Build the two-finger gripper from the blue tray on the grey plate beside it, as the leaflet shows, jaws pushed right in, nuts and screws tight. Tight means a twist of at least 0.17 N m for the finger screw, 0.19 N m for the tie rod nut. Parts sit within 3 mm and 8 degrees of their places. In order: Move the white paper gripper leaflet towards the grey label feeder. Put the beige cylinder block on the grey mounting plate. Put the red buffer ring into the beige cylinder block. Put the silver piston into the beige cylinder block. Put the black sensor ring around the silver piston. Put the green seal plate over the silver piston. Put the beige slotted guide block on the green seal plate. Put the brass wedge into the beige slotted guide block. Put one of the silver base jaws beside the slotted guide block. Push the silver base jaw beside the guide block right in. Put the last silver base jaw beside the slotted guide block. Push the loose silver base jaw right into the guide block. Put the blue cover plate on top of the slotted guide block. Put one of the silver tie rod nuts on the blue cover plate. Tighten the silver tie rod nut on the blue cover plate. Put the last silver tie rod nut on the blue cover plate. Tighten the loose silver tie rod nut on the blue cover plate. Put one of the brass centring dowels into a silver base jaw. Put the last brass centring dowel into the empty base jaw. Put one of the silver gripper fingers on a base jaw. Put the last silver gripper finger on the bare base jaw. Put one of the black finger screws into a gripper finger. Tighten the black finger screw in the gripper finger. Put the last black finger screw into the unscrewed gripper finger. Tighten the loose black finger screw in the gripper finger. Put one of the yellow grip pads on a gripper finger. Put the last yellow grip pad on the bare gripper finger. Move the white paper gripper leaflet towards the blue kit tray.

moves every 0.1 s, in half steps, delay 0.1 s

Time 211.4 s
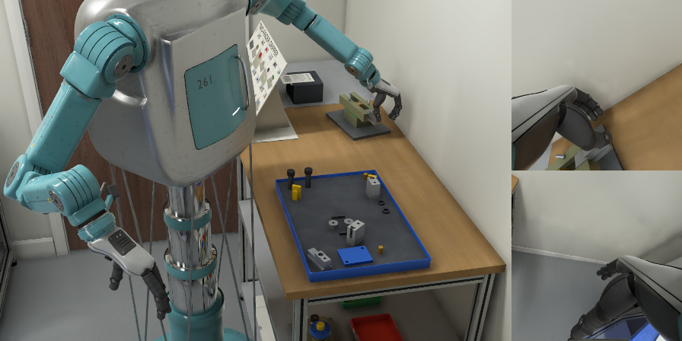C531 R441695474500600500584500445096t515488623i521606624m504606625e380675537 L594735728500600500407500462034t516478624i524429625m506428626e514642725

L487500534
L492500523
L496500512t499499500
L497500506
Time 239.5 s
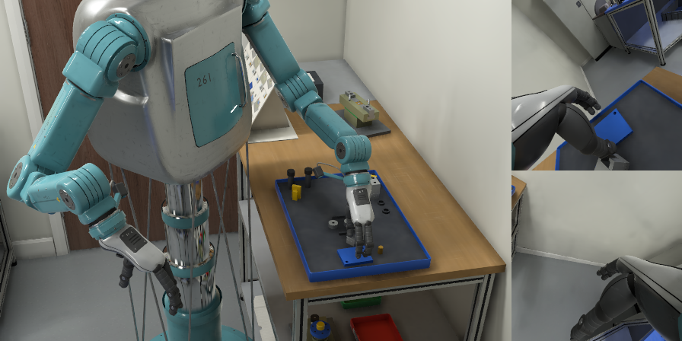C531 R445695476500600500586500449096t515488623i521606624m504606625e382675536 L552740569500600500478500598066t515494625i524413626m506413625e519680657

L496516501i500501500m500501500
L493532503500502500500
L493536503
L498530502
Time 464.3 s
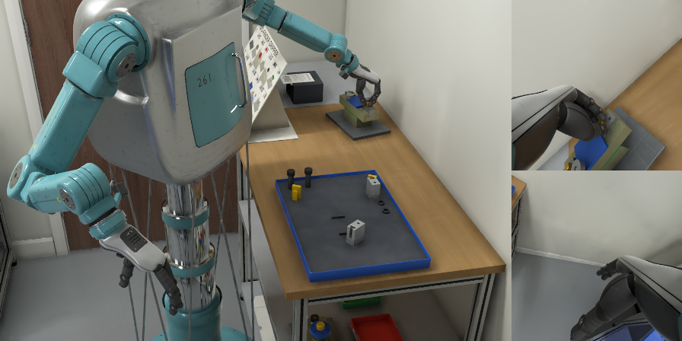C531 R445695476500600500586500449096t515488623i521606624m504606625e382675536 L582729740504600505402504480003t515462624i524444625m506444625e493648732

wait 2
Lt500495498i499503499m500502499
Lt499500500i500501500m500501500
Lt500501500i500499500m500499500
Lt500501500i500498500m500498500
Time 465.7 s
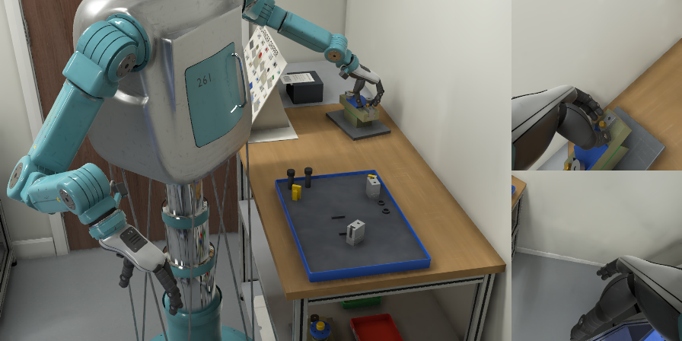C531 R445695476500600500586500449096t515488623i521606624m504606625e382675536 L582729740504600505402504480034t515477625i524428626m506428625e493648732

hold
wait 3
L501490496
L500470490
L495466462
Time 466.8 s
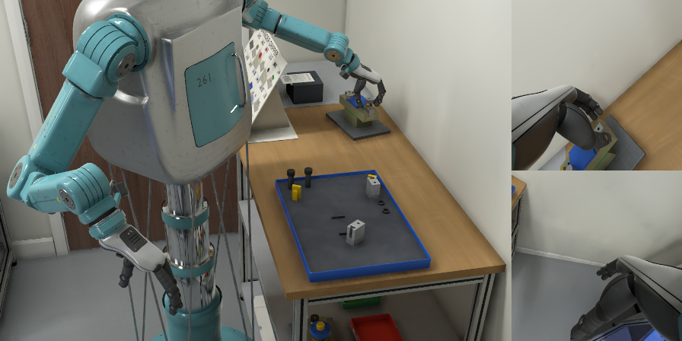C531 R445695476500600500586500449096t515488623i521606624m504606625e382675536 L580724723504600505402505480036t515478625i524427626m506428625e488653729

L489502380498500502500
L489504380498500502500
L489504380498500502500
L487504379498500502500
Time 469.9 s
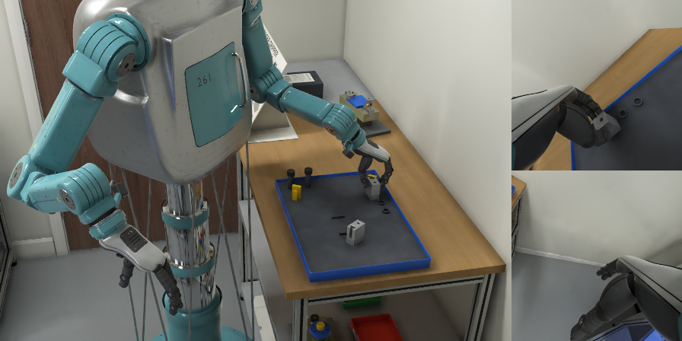C531 R445695476500600500586500449096t515488623i521606624m504606625e382675536 L573740636500600500402500479026t515473625i524433626m506432625e497686684

Lt500495500i500506500m500505500
Lt500501500i500501500m500505500
Lt500496499i500503499m500502499
Lt501489497i499505498m500503498
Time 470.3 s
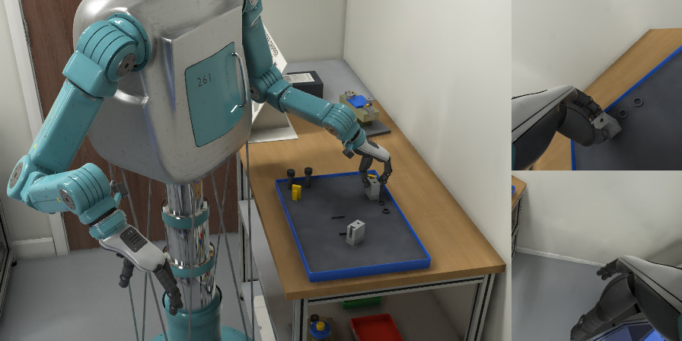C531 R445695476500600500586500449096t515488623i521606624m504606625e382675536 L573740636500600500402500479021t515473625i524436626m507436626e497686684

Lt502482495i499508498m499505497
hold
L500486500i499509497m500507497
L500460500
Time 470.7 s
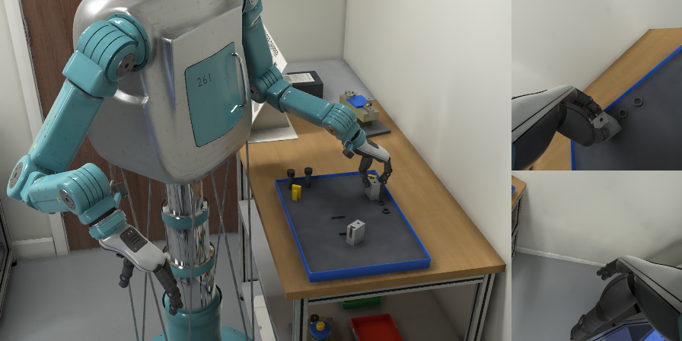C531 R445695476500600500586500449096t515488623i521606624m504606625e382675536 L572739636500600500402500479019t515470624i524436626m506436625e497686684

L502436513t501484495
L504420533e511486537
L508424565500498502500e509478557
L511442598500494502500e498470573
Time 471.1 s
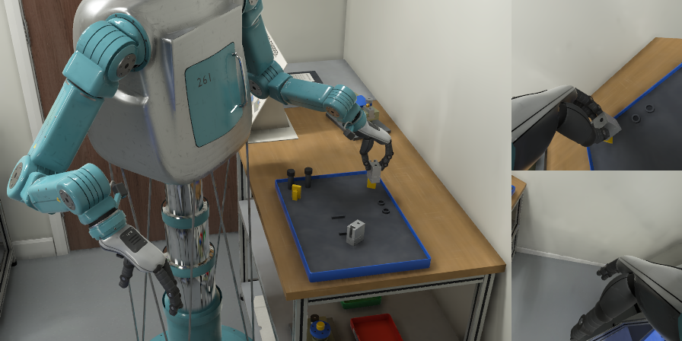C531 R445696476500600500586500449096t515488623i521606624m504606625e382675536 L573724643500600500402500478019t515470624i524437625m507436625e499684692

L514458619500494500500e486462583
L514464625500494500500e482456584
L514468625500494500500e478454579
L514472627502494500500e474452570
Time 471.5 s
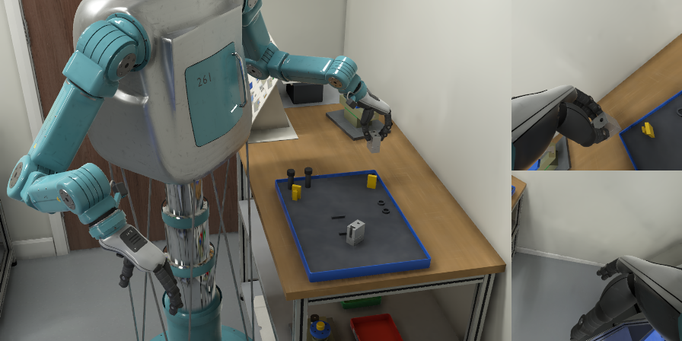C531 R445695476500600500586500449096t515488623i521606624m504606625e382675536 L576717666500600500403500474019t515470624i524437625m507436625e496677705

L514478627502494500500e472454562
L516482629500494500500e471456553
L516488629500492498500e473460544
L516492629502492498500
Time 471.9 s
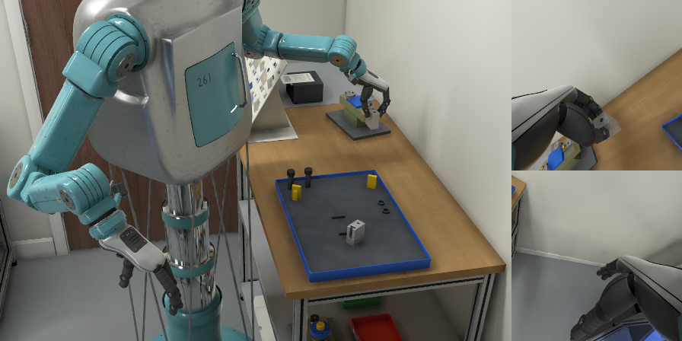C531 R445695476500600500586500449096t515488623i521606624m504606625e382675536 L579712696500600499405500469019t515470624i524437625m507436625e489665721

L514500629502494500500
L514504629502494500500t503484495
L514508627502494498500
L513510623500494498500
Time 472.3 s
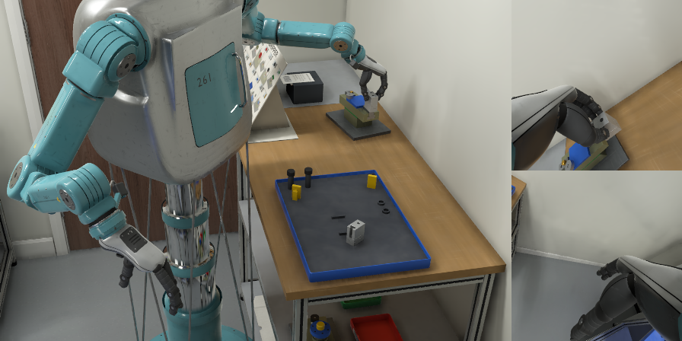C531 R445695476500600500586500449096t515488623i521606624m504606625e382675536 L582713723500600500406500465019t515470624i524437625m507436625e487659726

L509516598500494500500
L507524560
L505522527
L502512511
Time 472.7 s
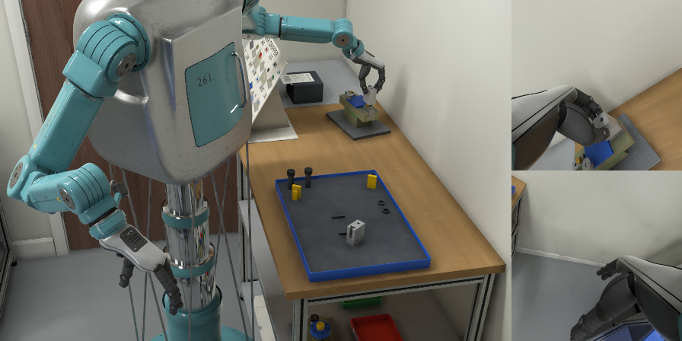C531 R445695476500600500586500449096t515488623i521606624m504606625e382675536 L583717738500600500407500463019t516470624i524437625m507436625e489657727

hold
hold
hold
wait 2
L498502498500498498500
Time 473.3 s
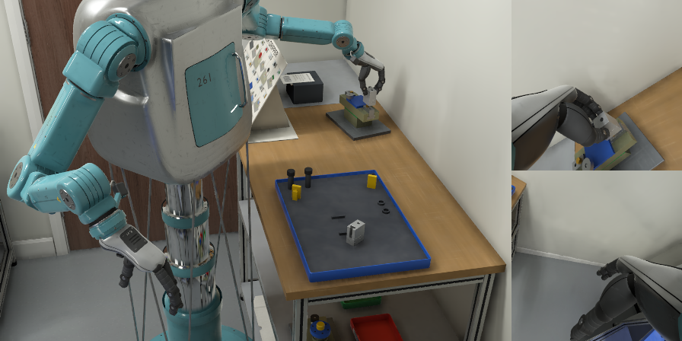C531 R445695476500600500586500449096t515488623i521606624m504606625e382675536 L584718739500600500407500463019t516470624i524437625m507436625e489657727

L498506498500496498500
L500508498
L500508500
L500508500
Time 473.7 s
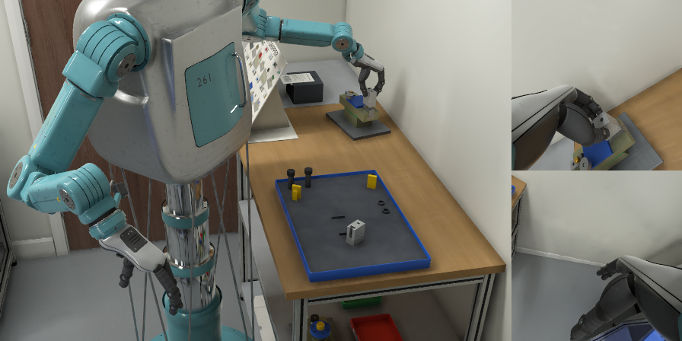C531 R445695476500600500586500449096t515488623i521606624m504606625e382675536 L584719738501600500408501461019t516470624i524437625m507436625e489659726

L500506500
hold
L500502500
hold
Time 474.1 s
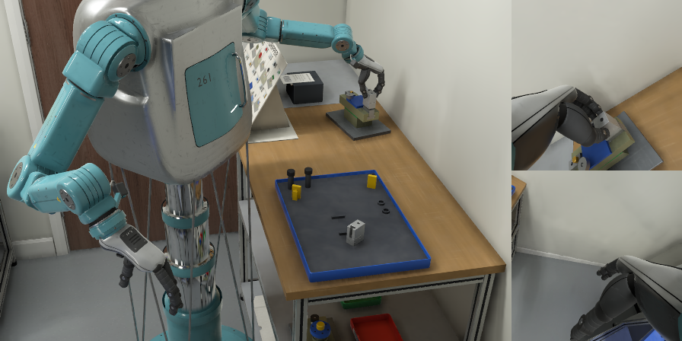C531 R445695476500600500586500449096t515488623i521606624m504606625e382675536 L584720738501600500408501461019t516470624i524437625m507436625e489659726

hold
L500498500
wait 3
L500504500
L500508500
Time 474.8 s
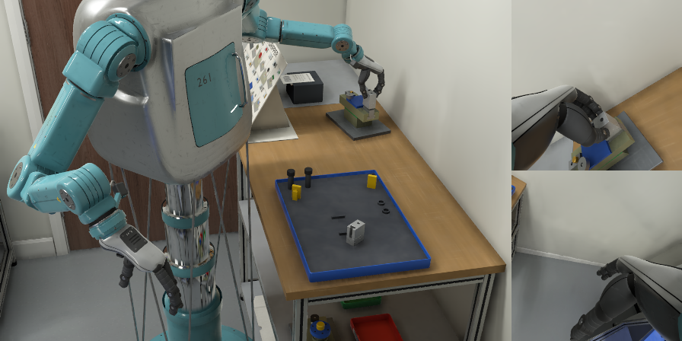C531 R445695476500600500586500449096t515488623i521606624m504606625e382675536 L584721738501600500408501461019t516470624i524437625m507436625e489659726

hold
L500502500
hold
hold
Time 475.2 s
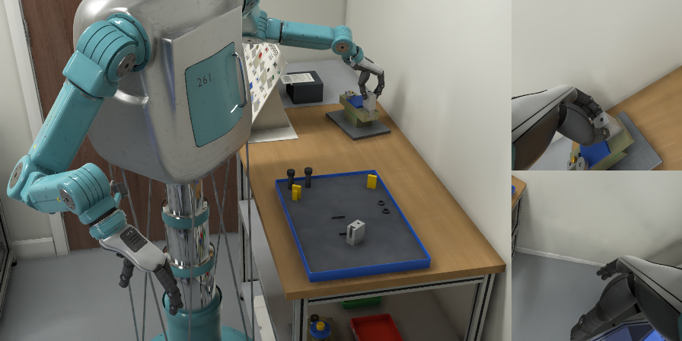C531 R445695476500600500586500449096t515488623i521606624m504606625e382675536 L584722738501600500408501461019t516470624i524437625m507436625e489660725

hold
Lt501492498i499504499m499503499
Lt500499500i500501500m500501500
Lt500501500i500499500m500499500
Lt500501500i500498500m500498500
Lt500501500i500498500m500498500
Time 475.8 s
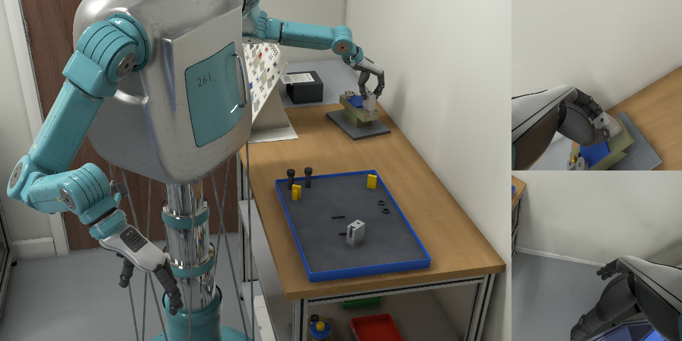C531 R445695476500600500586500449096t515488623i521606624m504606625e382675536 L584722738501600500408501461022t515472625i524435626m507435625e489660725

Lt500502500i500497500m500497500
Lt500506500i500494500m500494500
hold
hold
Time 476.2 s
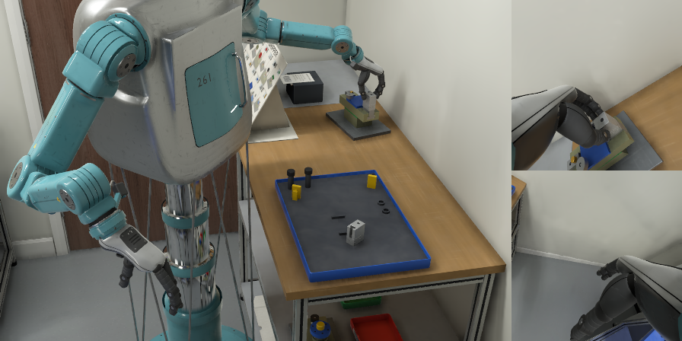C531 R445695476500600500586500449096t515488623i521606624m504606625e382675536 L584722738501600500408501461031t515476625i524430626m507430625e489660725

hold
hold
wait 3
L500486500
L500462500e495480515
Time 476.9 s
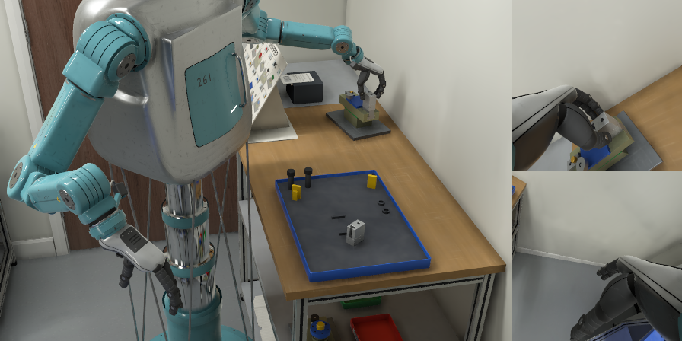C531 R445695476500600500586500449096t515488623i521606624m504606625e382675536 L583721738501600500408501461035t515478625i524428626m507428625e489659726

L491448482500504500500
L473450452500512500500
L456466422498518500500
L446490402500524502500
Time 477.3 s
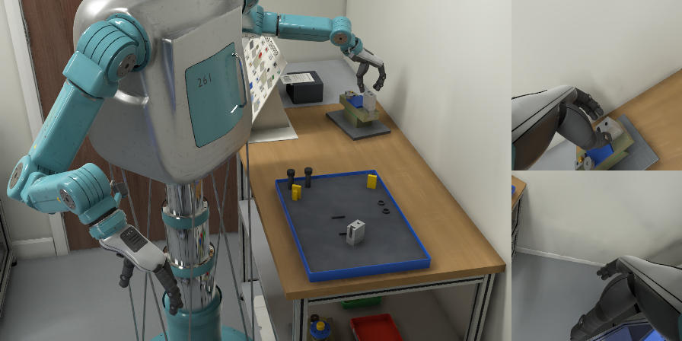C531 R445695476500600500586500449096t515488623i521606624m504606625e382676536 L580712732502600500406502467035t515478625i524428626m507428625e482656728

L442508391500526502500
L443514385500528502500
L448514382498528500500e467508490
L452514381498528500500
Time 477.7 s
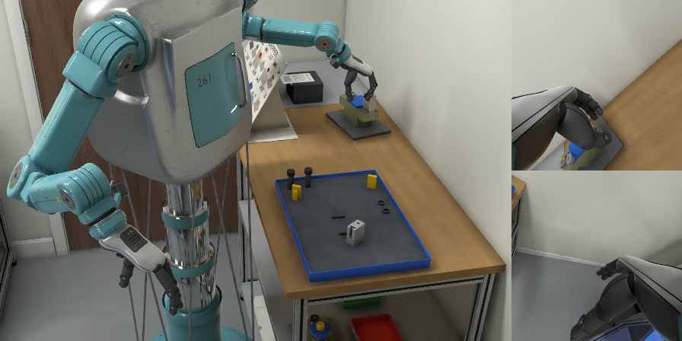C531 R445695476500600500586500449096t515488623i521606624m504606625e382676536 L570712712501600501402501483035t515478625i524428626m507428625e475659726

L454514381498528502500
L458514380500528502500
L463514377500528502500
L467514377500528502500
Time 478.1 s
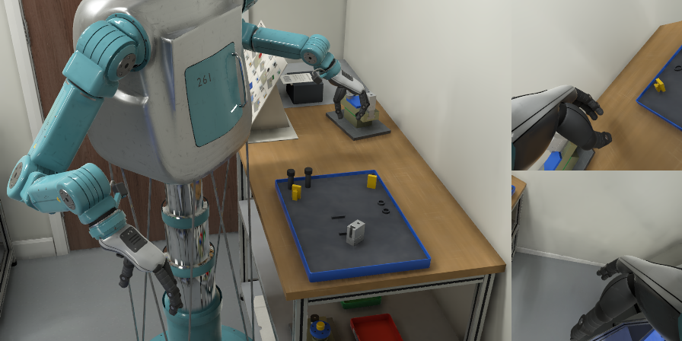C531 R445695476500600500586500449096t515488623i521606624m504606625e382675536 L559716683501600500400501505035t515478625i524428626m507428625e472664721

L471514376498528500500
L475516375498530500500
L480516374498530502500
L484516375500528502500
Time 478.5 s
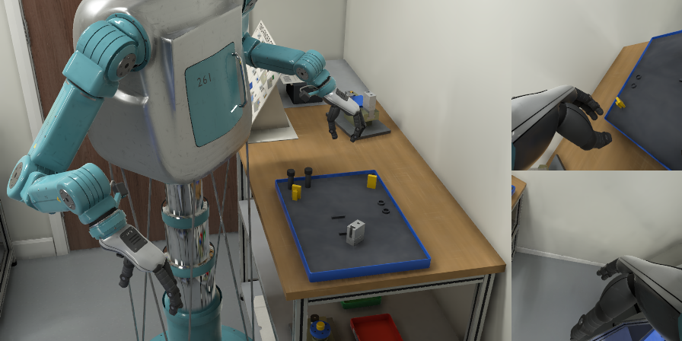C531 R445695476500600500586500449096t515488623i521606624m504606625e382675536 L553719657501600500403501526035t515478625i524428626m507428625e478673713

L488516373500528500500
L492516374500528500500
L496516373498528500500
L500516374498528502500
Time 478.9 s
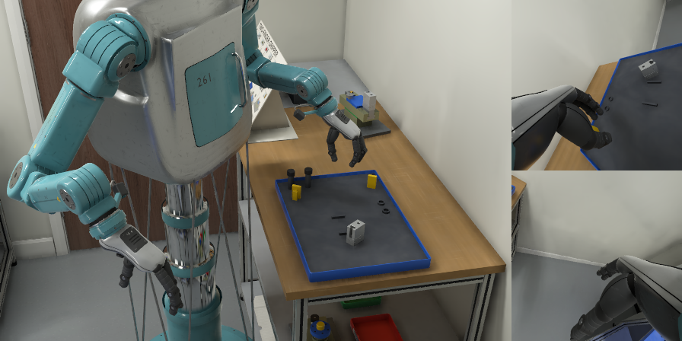C531 R445695476500600500586500449096t515488623i521606624m504606625e382675536 L551722630501600501411500545035t515478625i524428626m507428625e488683698

L504518374498528502500
L506518373500528500500
L510516376500526500500
L513516382498524500500
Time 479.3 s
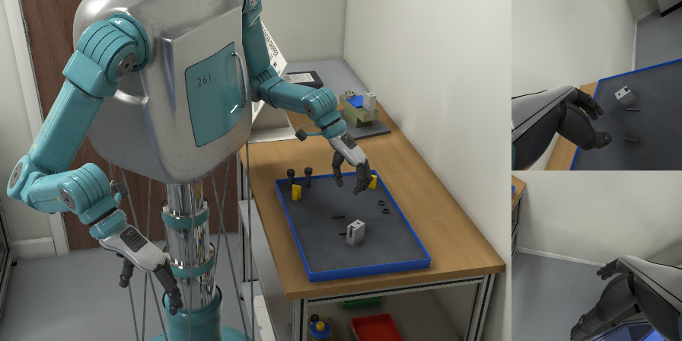C531 R445695476500600500586500449096t515488623i521606624m504606625e382675536 L552726606500600501420500560035t515478625i524428626m507428625e496687683

L510520406498520502500
L507524442498514502500
L503522474
L500514492
